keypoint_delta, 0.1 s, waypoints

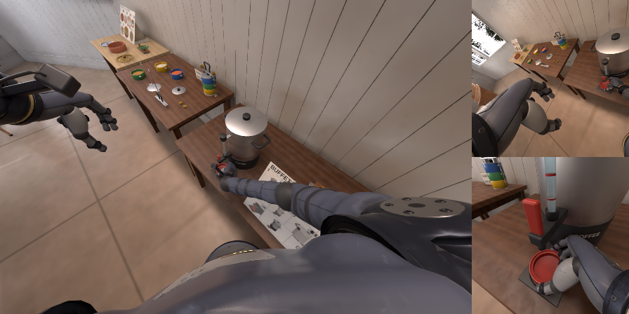R -78 816 469, -49 79 38, 62 0 79, 54, tips 15 0 124, 15 93 126, 6 45 63, -10 43 56, -22 41 51. L -296 267 240, 0 100 0, 17 0 -99, 47, tips 15 -16 125, 24 -78 126, 6 -78 126, -10 -40 66, -21 -39 59. Base. Camera 1586, 0 83 56, 100 0 0

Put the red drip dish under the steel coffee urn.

R500501500509501512490501487t500509501i500490501m500499501r500500500l501499501 L500501500501499495500499504t500499500i500500500m500500500r500500500l500500500 B500500500
